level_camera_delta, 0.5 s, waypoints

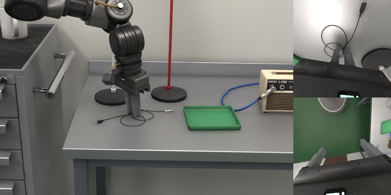R 58 110 729, 0 100 0, 1 0 100, 110. L -29 566 1242, 9 99 7, -62 0 79, 14. Camera 579, 1 39 92, 100 -1 0

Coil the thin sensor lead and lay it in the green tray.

R500500500 L500501500500500500489
